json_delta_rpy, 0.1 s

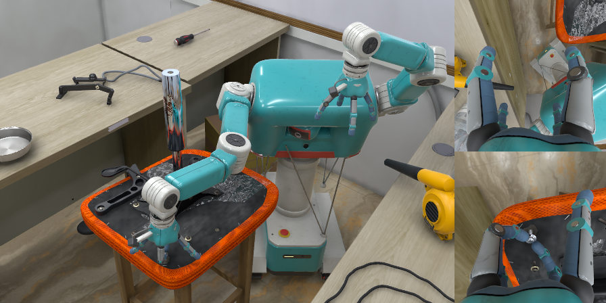R 656 -462 653, -1 -1 -100, -100 9 1, 12, tips 0 -13 111, 86 0 116, 0 13 111, -86 0 116. L 447 10 962, 0 0 -100, 0 -100 0, 126, tips 0 73 123, 73 0 123, 0 -73 123, -73 0 123. Camera 1491 -333 1604, -81 3 -59, 1 100 3

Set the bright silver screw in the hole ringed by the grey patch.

{"right": {"position": {"x": 0.4, "y": 0.2, "z": 1.0}, "grip": 0.00, "thumb": {"thumb_x": 0.0, "thumb_y": -2.8, "thumb_z": 1.3}, "index": {"index_x": -1.9, "index_y": 0.0, "index_z": 2.3}, "middle": {"middle_x": 0.0, "middle_y": 4.0, "middle_z": 3.3}, "ring": {"ring_x": 1.9, "ring_y": 0.0, "ring_z": 2.3}}}
